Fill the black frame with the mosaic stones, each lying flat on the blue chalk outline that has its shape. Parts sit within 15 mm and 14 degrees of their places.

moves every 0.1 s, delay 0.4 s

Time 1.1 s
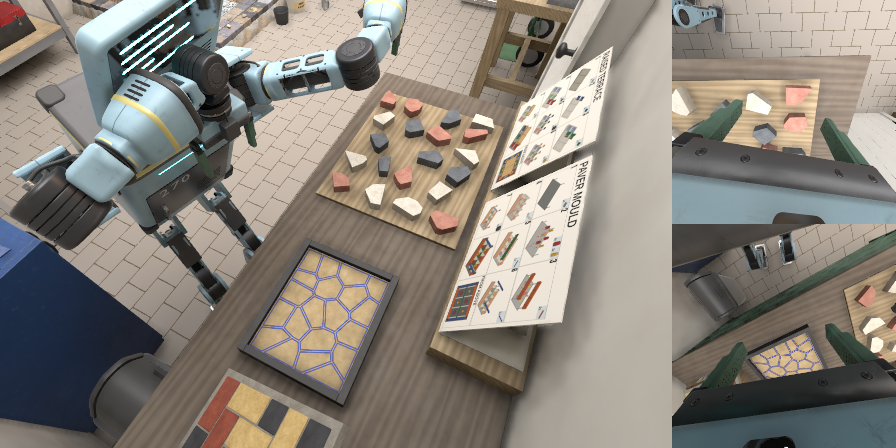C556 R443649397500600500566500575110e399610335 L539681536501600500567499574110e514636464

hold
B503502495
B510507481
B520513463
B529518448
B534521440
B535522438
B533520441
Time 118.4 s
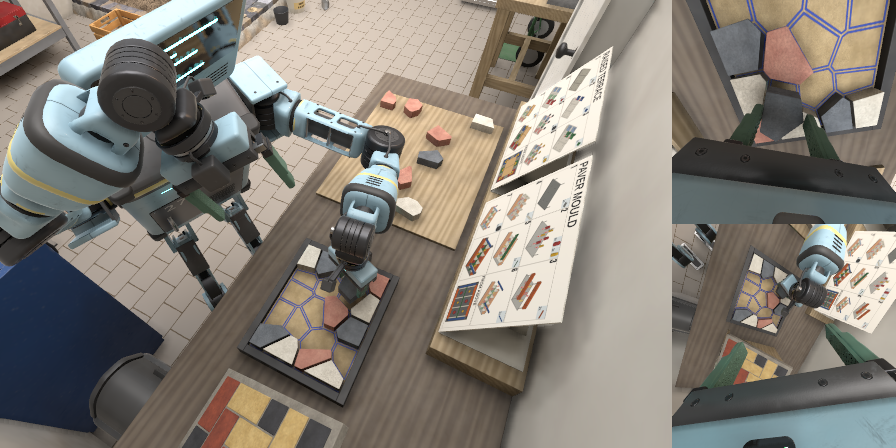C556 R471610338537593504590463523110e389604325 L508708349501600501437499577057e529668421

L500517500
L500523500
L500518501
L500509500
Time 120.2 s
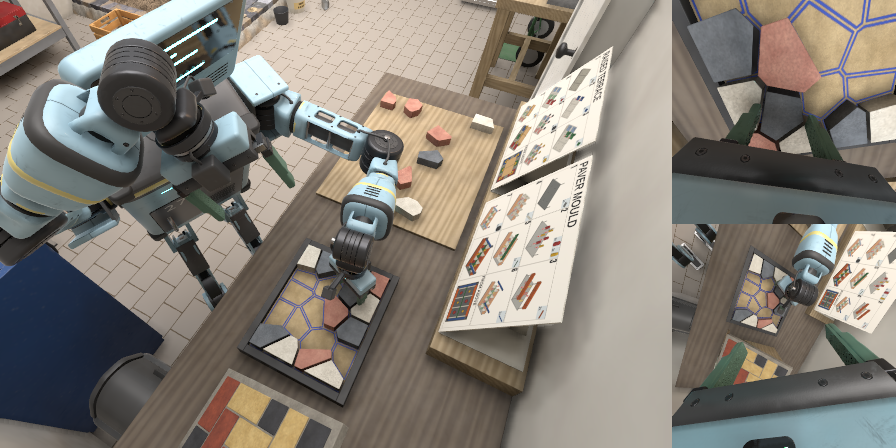C556 R471610338537593504590463523110e389604325 L509717349501600501437499578063e529672423

L524500554500502500500
L524500554500503501500
L524500554500503501500
L524500554501502500500
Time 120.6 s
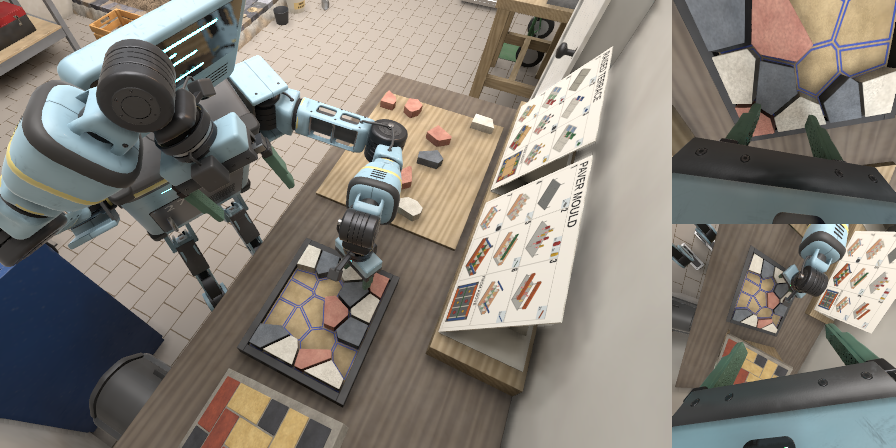C556 R471610338537593504590463523110e389604325 L513712359501600501438500579063e532670433

L524500554501502500500
L524500554500503500500
L525500555500503500500
L525499555501502500500
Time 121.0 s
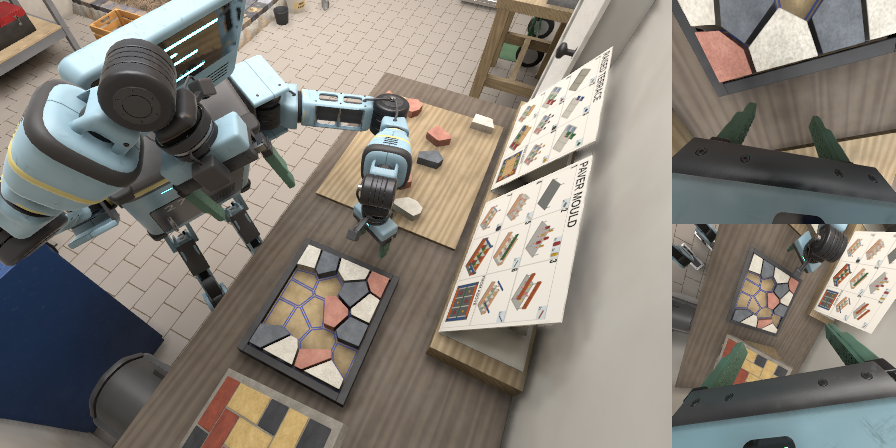C556 R471610338537593504590463523110e389604325 L524712383500600500442500581075e536669458

L524500554501502500500
L524501554500503500500
L524502554500503500500
L522504550
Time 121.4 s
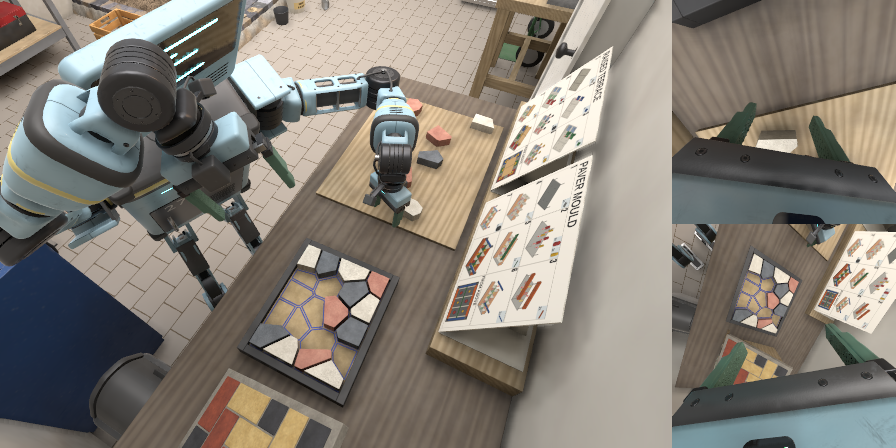C556 R471610338537593504590463523110e389604325 L537712410500600500445499584075e529664489

L520506543501502500500
L515505533
L510502522e490499512
L505501511e495502506
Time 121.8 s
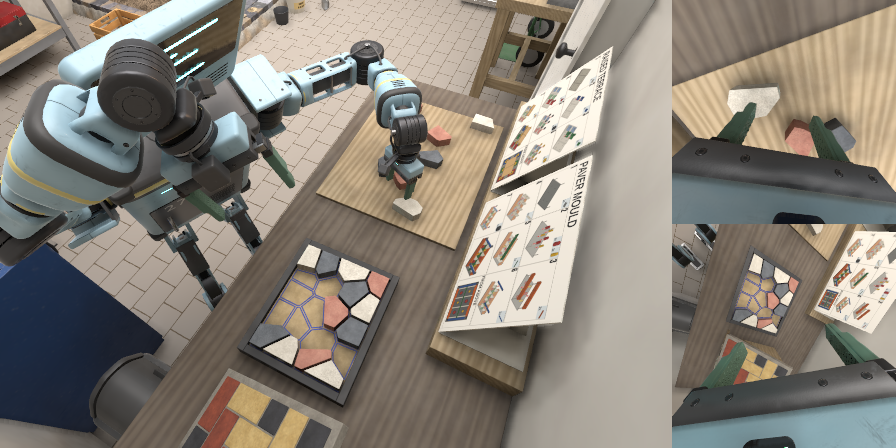C556 R471610338537593504590463523110e389604325 L546713431499600500448499586075e521659503

L502500503
hold
hold
L500513500
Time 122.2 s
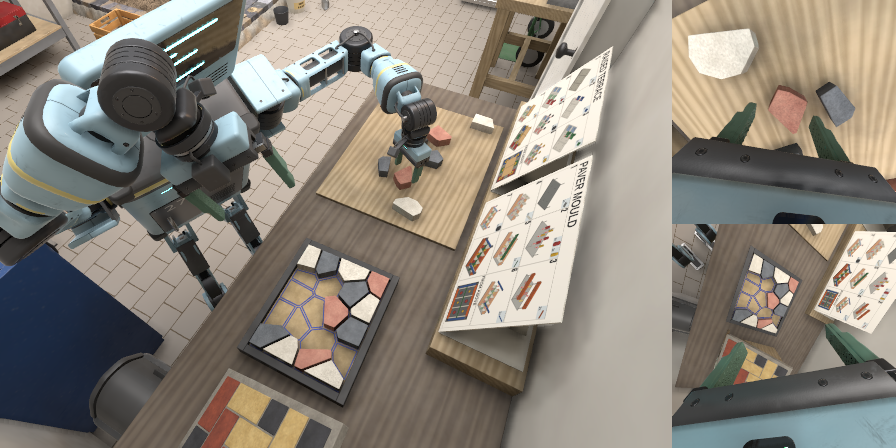C556 R471610338537593504590463523110e389604325 L553715446499600501450499586075e514655512

L500525500
L500521501
L501509500500501499469
hold
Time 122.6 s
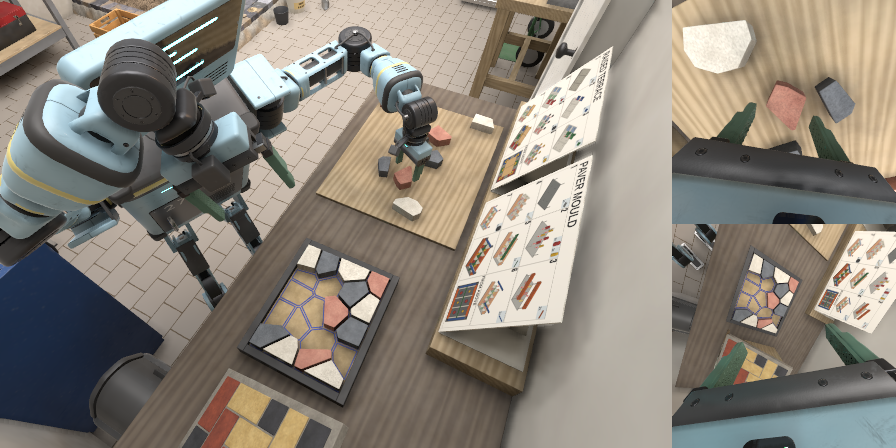C556 R471610338537593504590463523110e389603325 L553715446499600501450499586075e514655512

L499501500500500500500
hold
L500498500500500500490
L500486500500500500490
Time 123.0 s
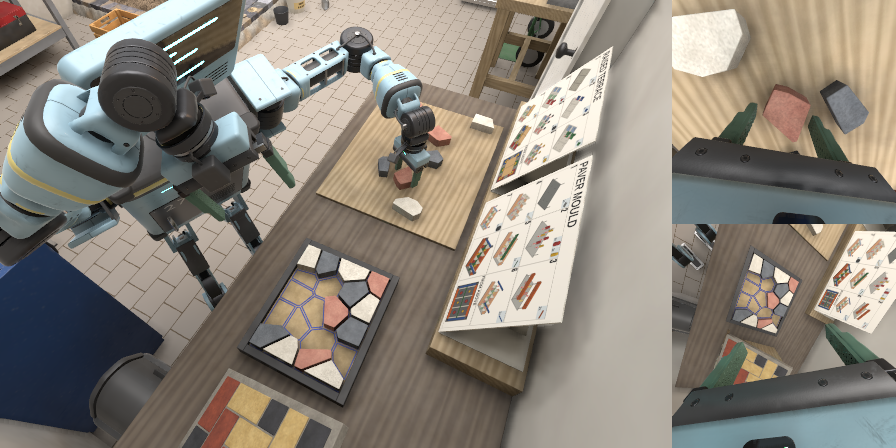C556 R471610338537593504590463523110e389603325 L553723447500600501450499587058e514656511

L499472498
L492465488499498500500
L483466475500495500500
L474477460500494500500
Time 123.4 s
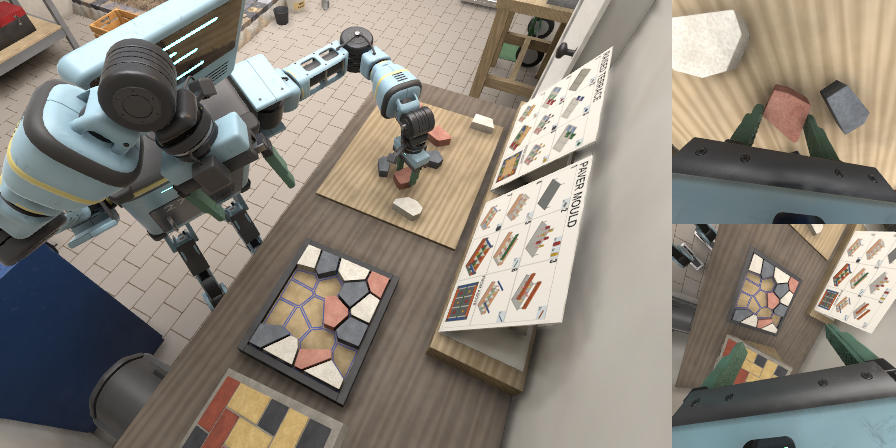C556 R471610338537593504590464523110e389604325 L553720447500600501450499587056e514655512

L468491450500493500500
L465498445500493501500
L464499444499493501500
L464499445499493500500
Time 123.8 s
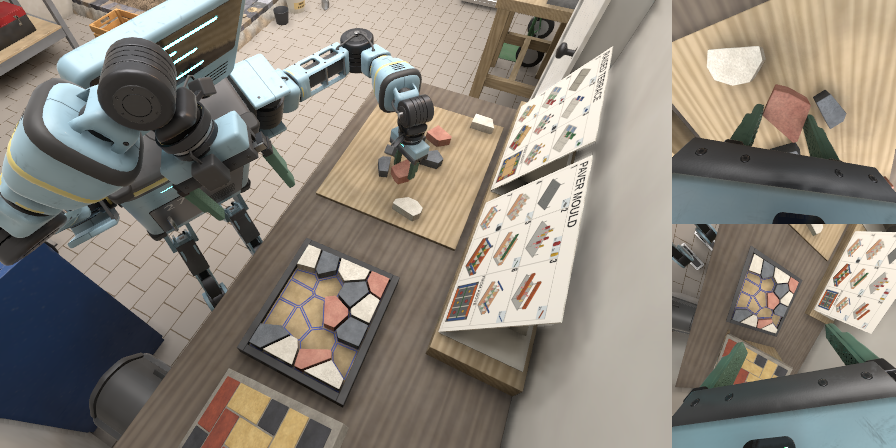C556 R471610339537593504590463523110e389603325 L548708439500600501446499584056e515655510

L464500445500493500500e523512446
L464500444500492500500e520509440
L465499445499492500500
L464500445499493501500
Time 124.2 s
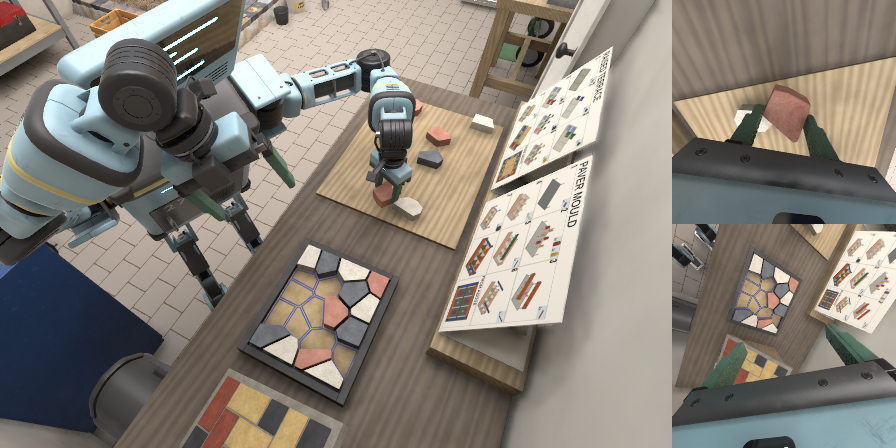C556 R471610338536593504590464523110e389603325 L533707415500600501438499578056e526661494

L464499445500493501500
L464500445500493500500
L464499445499493500500e493495434
L464499445499493500500e489487438
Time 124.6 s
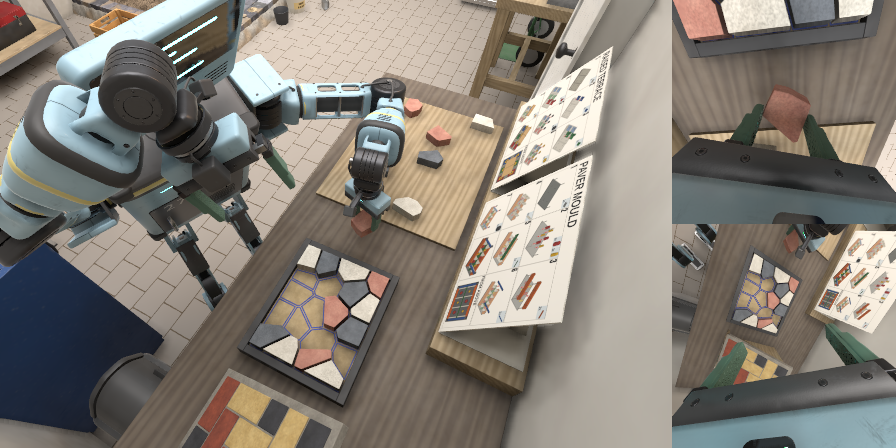C556 R471610338536593504590464523110e389603325 L517707391500600501429500571056e535666468

L464499445500493500500e483490438
L464500445500493500500
L465501446499493500500
L468504450499493500500
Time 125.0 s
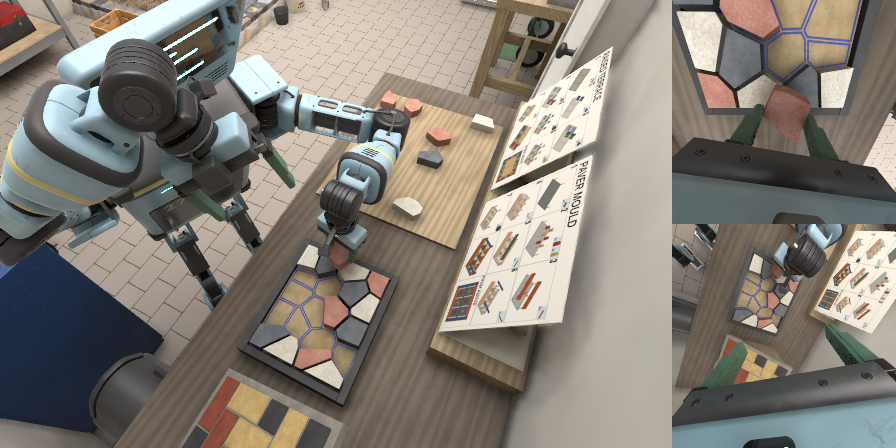C556 R471610338536593504590464523110e389603325 L501707367500600501422500563056e534668439

L472506456499494500500
L478504466499496500500
L485502477500497501500
L494501489
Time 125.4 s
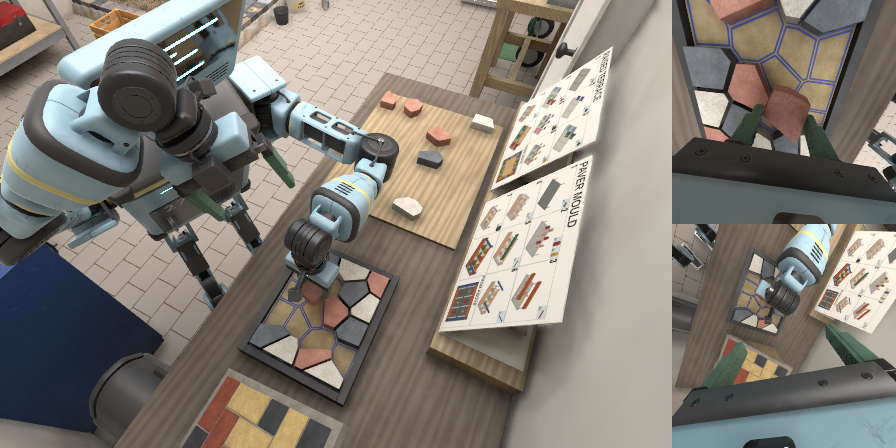C556 R471610338537593504590464523110e389604325 L484708341501600501415500553056e521666407

L499500497
L501499500499500500500
hold
hold
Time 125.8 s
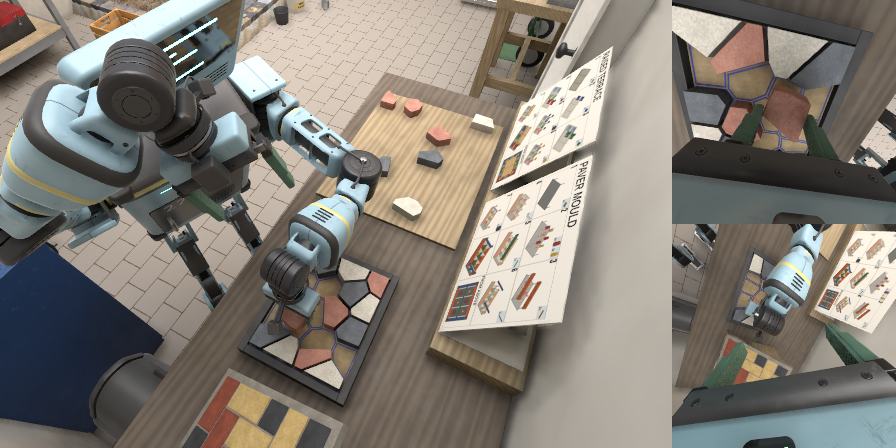C556 R471610338537593504590463523110e389604325 L476709330500600502412500548056e512666397

L500503500
L501508500
L501518501
L500526501
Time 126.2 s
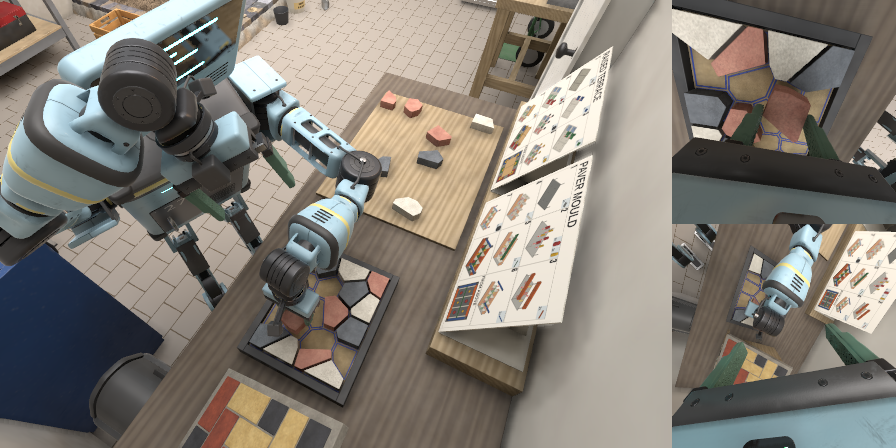C556 R471610338537593504590463523110e389604325 L476709330500600501412500548056e513666397

L500521500
L500510500
L500503500
hold
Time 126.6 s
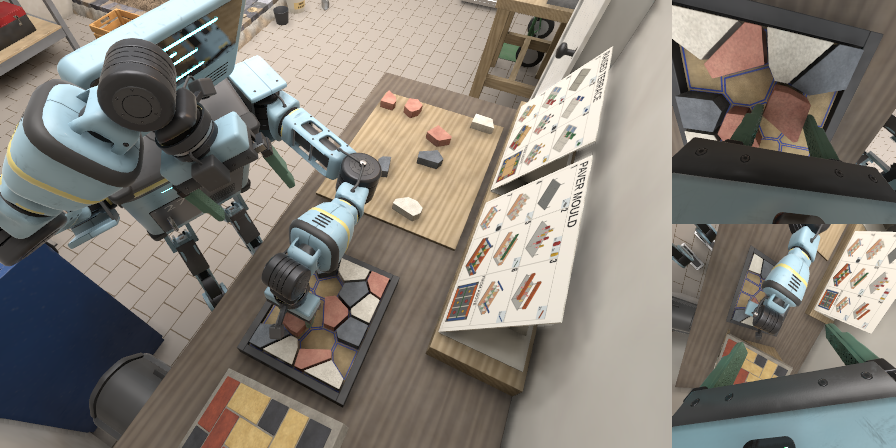C556 R471610338537593504590463523110e389604325 L477717331500600501412500548056e513670398

hold
hold
L500500500500500500510
L500500500500500500505
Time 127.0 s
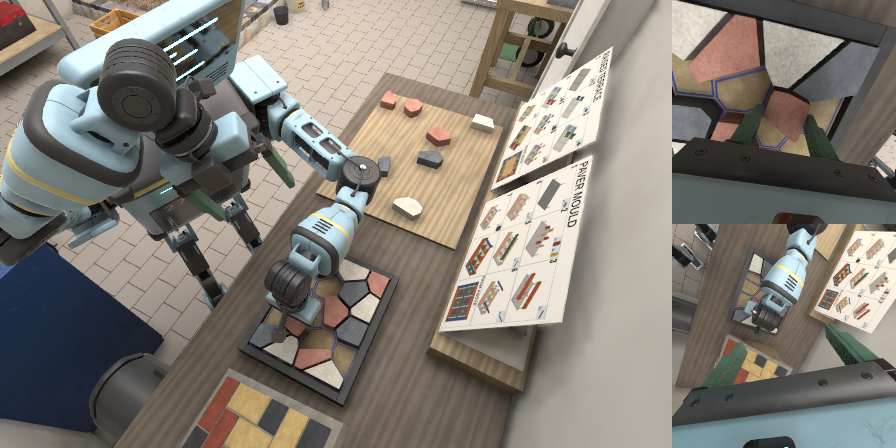C556 R471610338537593504590463523110e389604325 L477720330500600501412500548056e513671398

hold
hold
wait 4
L501493501
L502482503
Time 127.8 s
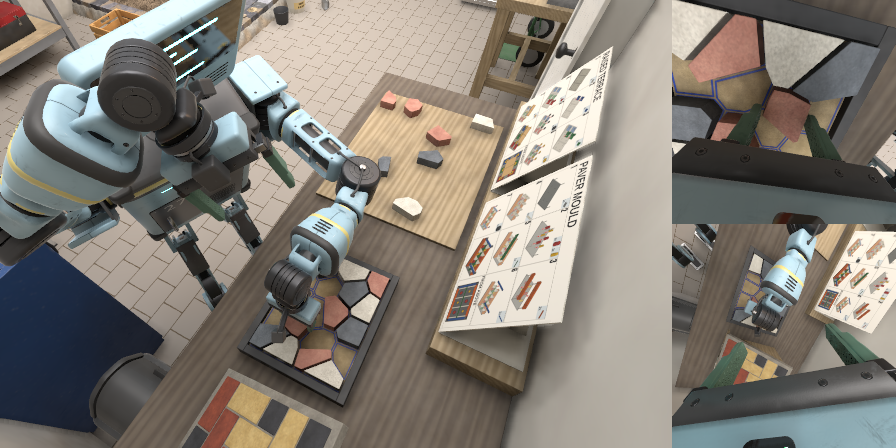C556 R471610338537593504590463523110e389604325 L477720330500600501412500548061e513671398

L509479513500499500500
L521486529500498500500
L531494542500498500538
L535498549500498500500
L536500552500498500500
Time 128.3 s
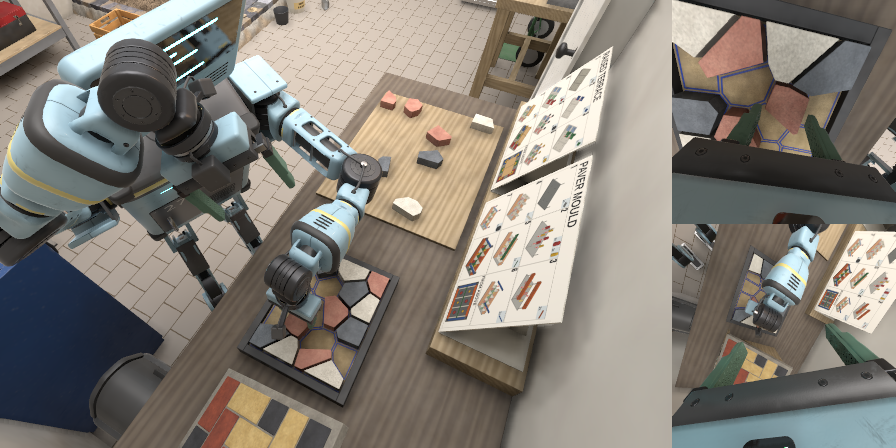C556 R471610338537593504590463523110e389604325 L478714333501600501412500548061e515668400

L537500552500498500500
L537500552501498500500
L537500552501498500500e515495561
L537501552501497500500
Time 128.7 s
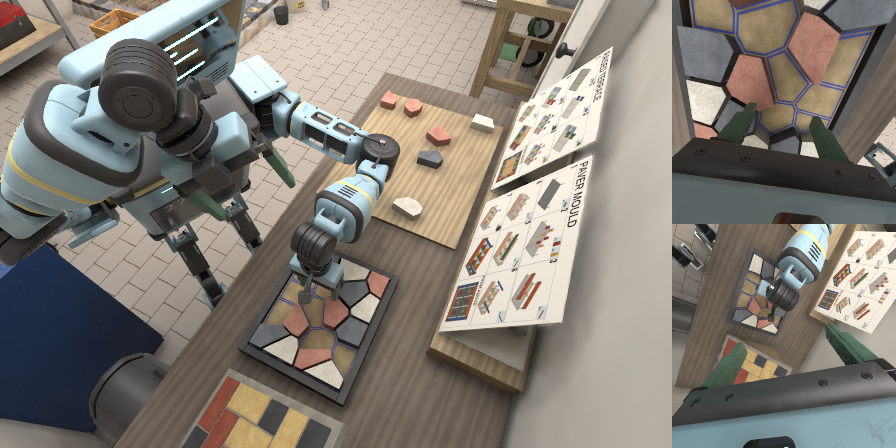C556 R471610338537593504590463523110e389604325 L493712353501600500411501545090e528669421

L537500552
L537500552501498500500
L537500551500498500500
L537500551500498500500
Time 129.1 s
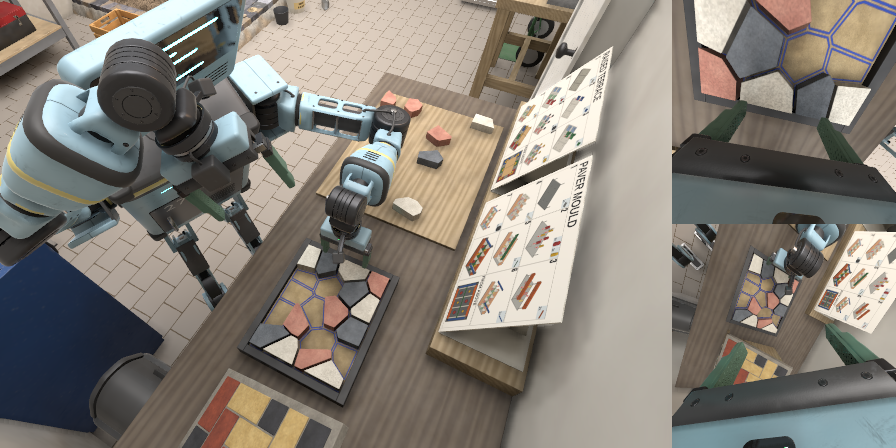C556 R471609338537593504590463523110e389603325 L510712376500600500409500542099e535667448

L536500551501498500500
L536500552501497500500
L537500552500497500500
L537500551500498500500
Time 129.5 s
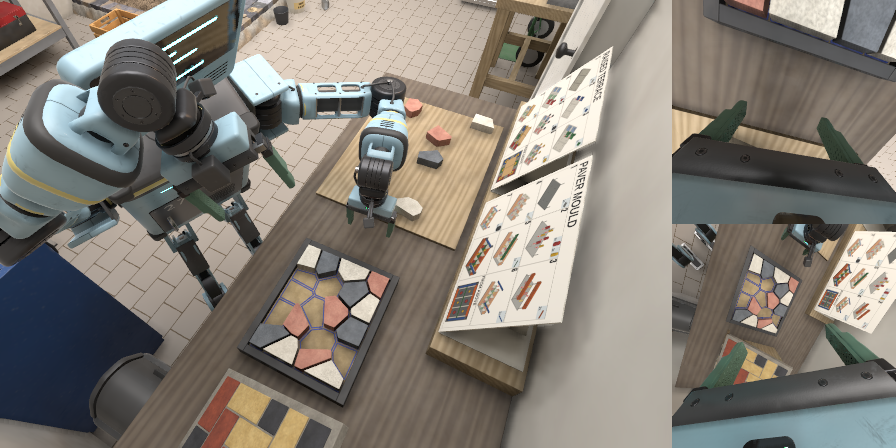C556 R471610338537593504590463523110e389603325 L526712398500600500408500539099e533665475

L537500551500498499500
L537500551500498499500
L537500552501498500500
L537500552501497500500e485495521
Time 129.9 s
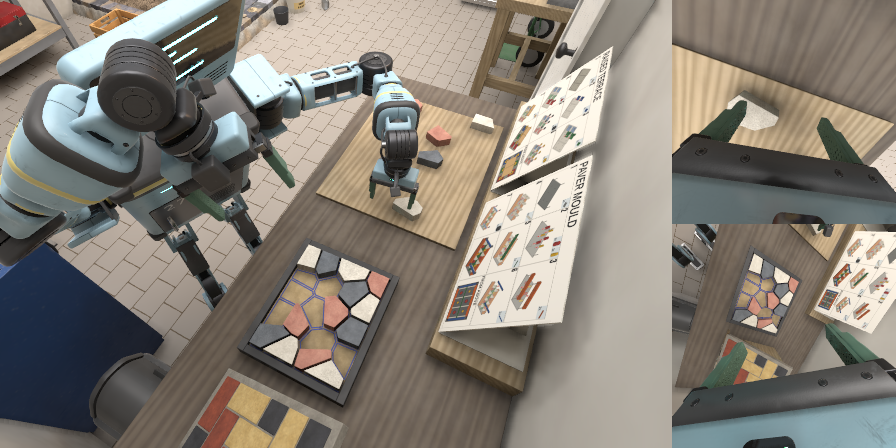C556 R471610338537593504590463523110e389603325 L540712418499600500407499536099e528662492

L537501551e487499516
L535503549500498500500
L532506545500498500500
L526506536
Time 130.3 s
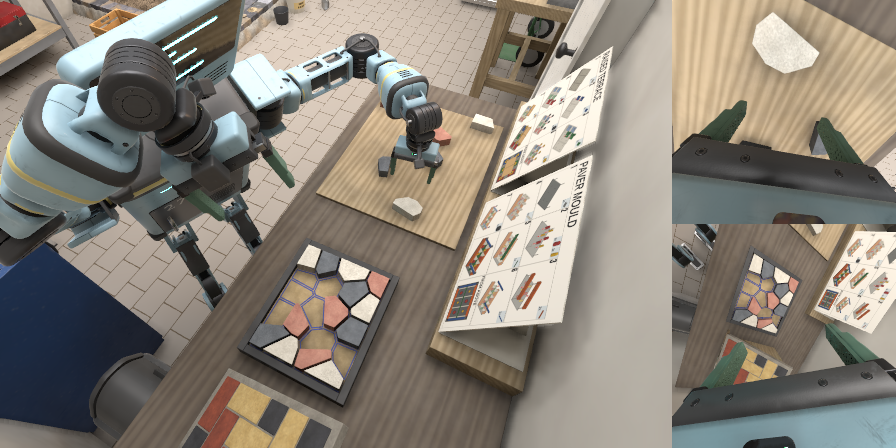C556 R471610338537593504590463523110e389604325 L559713443499600500405499532099e517657508

L519504526501499499500
L511502516
hold
L501499501
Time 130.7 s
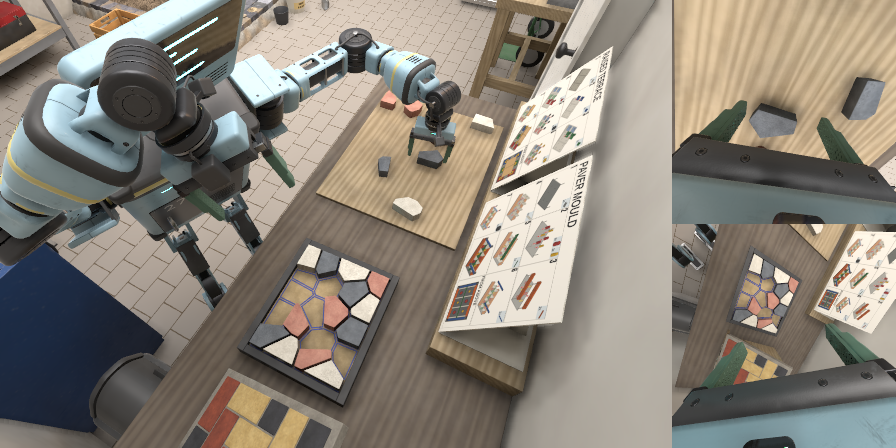C556 R471610339537593504590463523110e389604325 L571714461499600500405499530099e514656512

hold
hold
L500513499
L500524499
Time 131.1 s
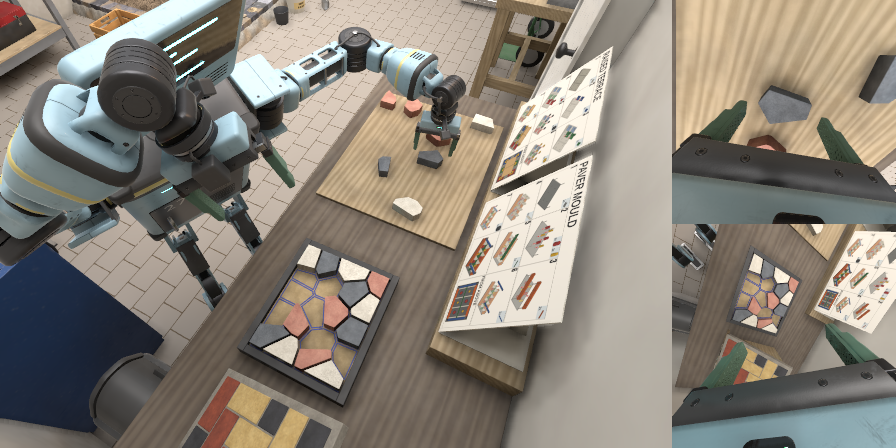C556 R471610338537593504590463523110e389604325 L575715467499600500404499529099e513656512

L500520500
L500509500500499500469
L499503500
hold
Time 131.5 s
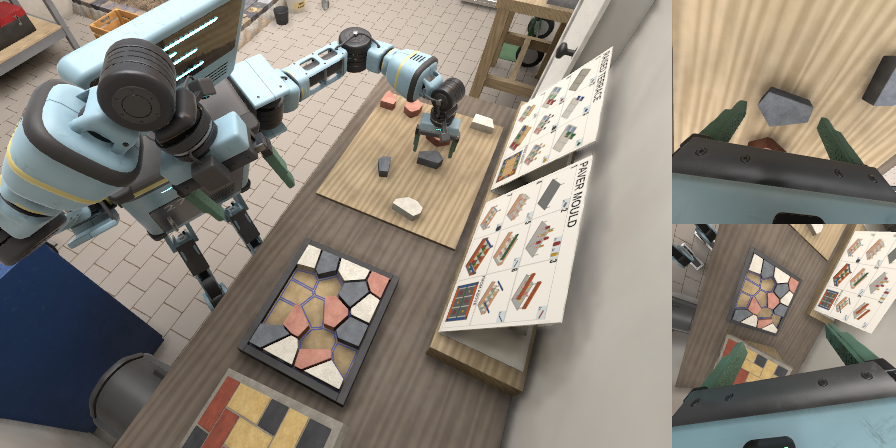C556 R471610338537593504590463523110e389604325 L575720467499600501404499529099e514656512

L500500500
L500498500500501500490
L500487500500501500490
L499474499500499500500
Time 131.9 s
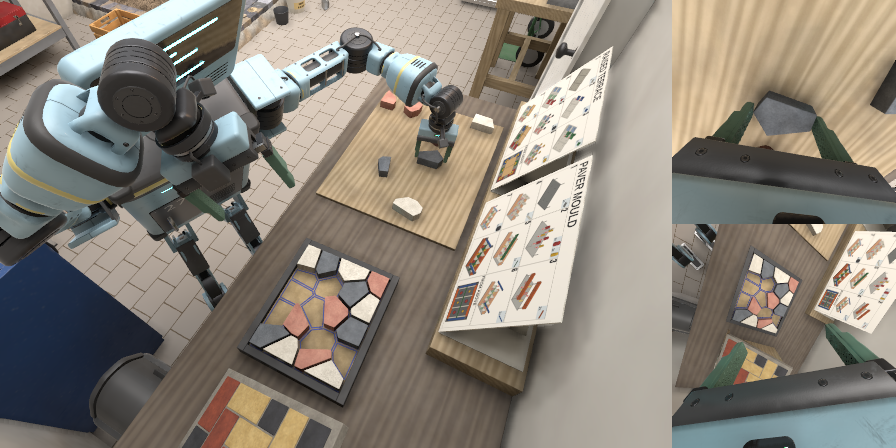C556 R471610338537593504590463523110e389604325 L575722467499600501404499528081e514656512

L493467490500493500500
L485466479499488500500
L476476465499483500500
L469489455500480500500
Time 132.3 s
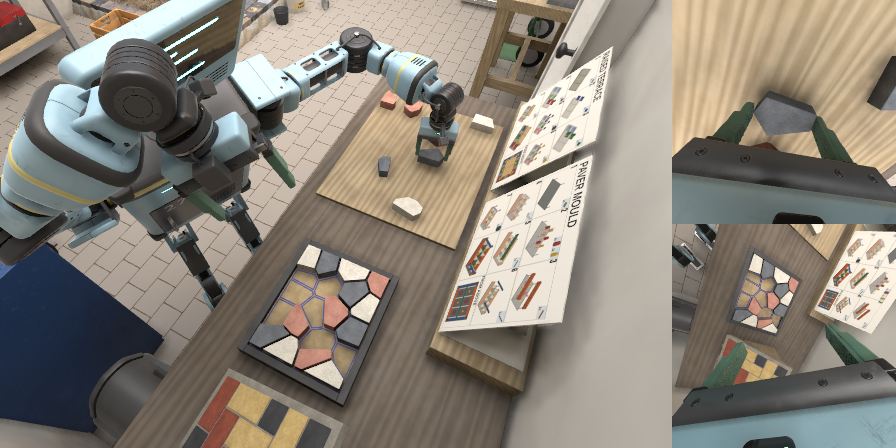C556 R471610338537593504590464523110e389604325 L575717467499600501404499529081e514656512

L466496449500479501500
L466499449499478501500
L465500449499478500500
L465500449499478500500
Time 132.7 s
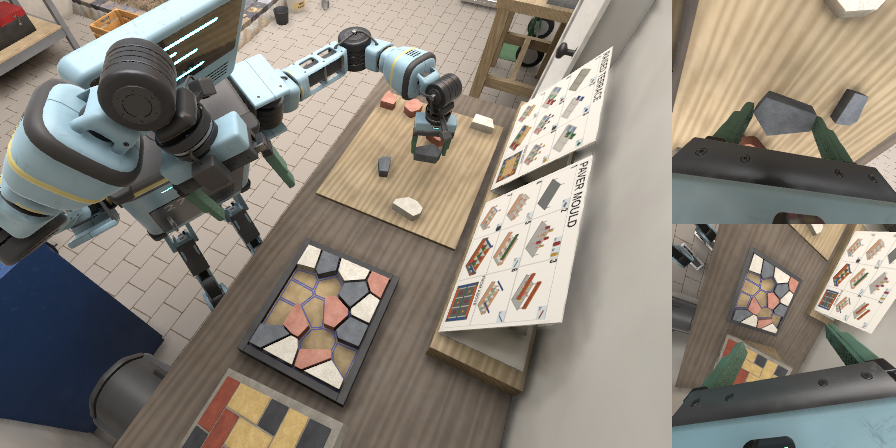C556 R471610339537593504590463523110e389604325 L565707453500600500400500505081e515655511

L466499449499478500500
L465500449500478501500e522509465
L466500450500478501500e521507461
L466499449499478500500e520506456
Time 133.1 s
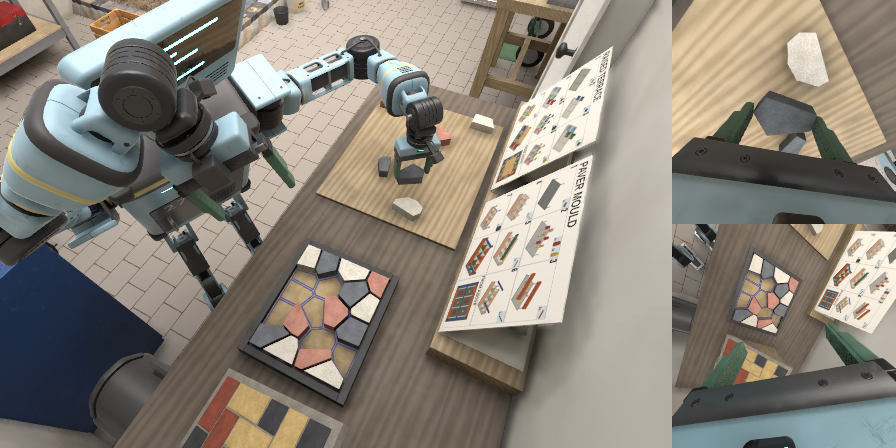C556 R471610338537593504590464523110e389604325 L550707430500600500404500473081e522658502

L465499449499478500500
L466499450500478500500
L466499450500478501500
L465499449499478501500
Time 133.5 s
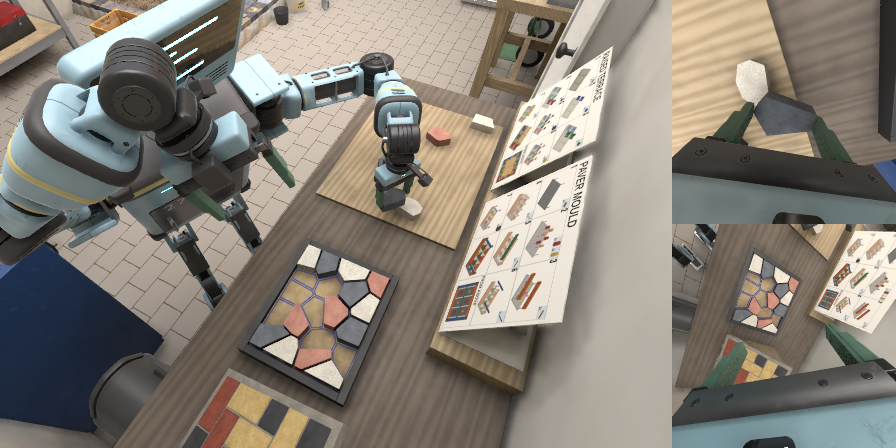C556 R471610338536593504590464523110e389604325 L535707408500600500418500443081e531662485

L465499449499478500500
L465500450500478500500e499501441
L465499450500478501500
L466499450500478501500
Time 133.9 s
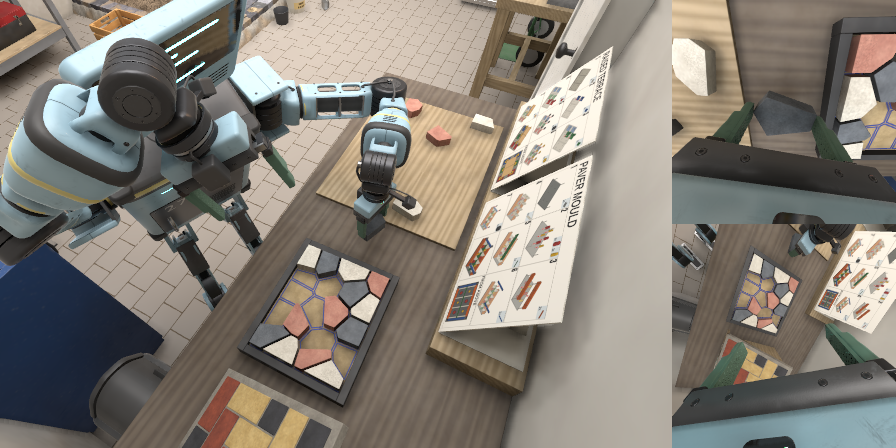C556 R471610338537593504590464523110e389604325 L522707389501600500438500422081e535665467

L466501450500478500500
L466502451500478500500
L468504454500480500500
L472505459500483500500
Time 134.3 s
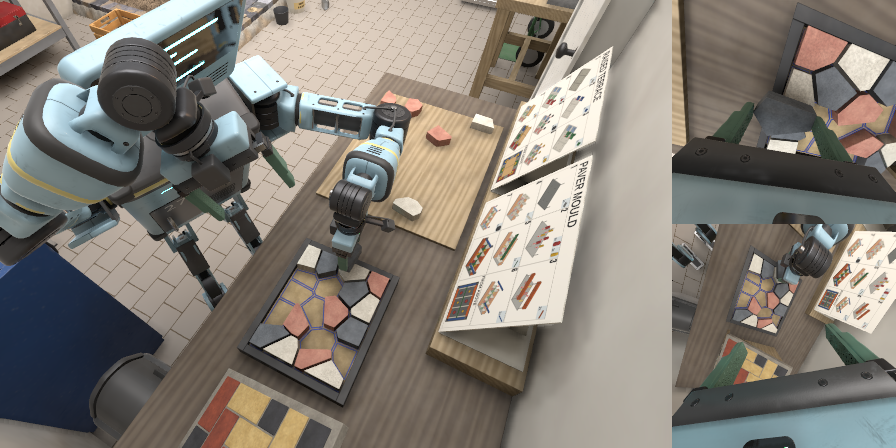C556 R471610338536593504590464523110e389604325 L504707364501600501471501404081e533666434

L479503469499487500500
L486501480499491500500
L494500490499495500500
hold
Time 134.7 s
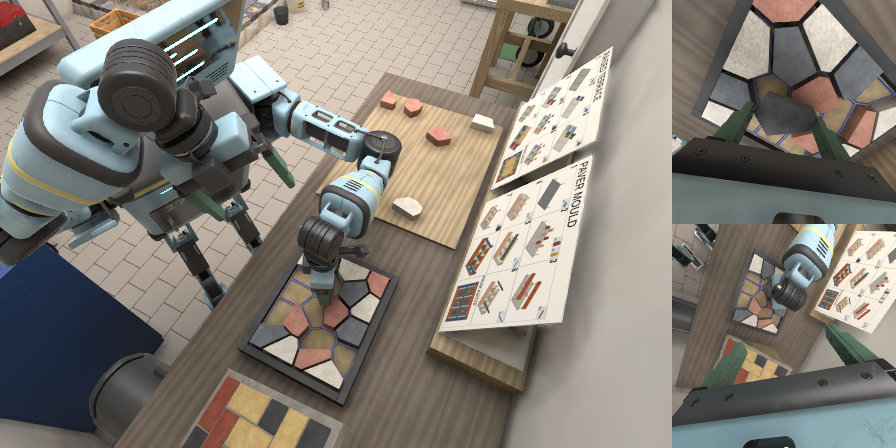C556 R471610338537593504590464523110e389604325 L492709346501600502497502400081e526667416

hold
hold
hold
hold
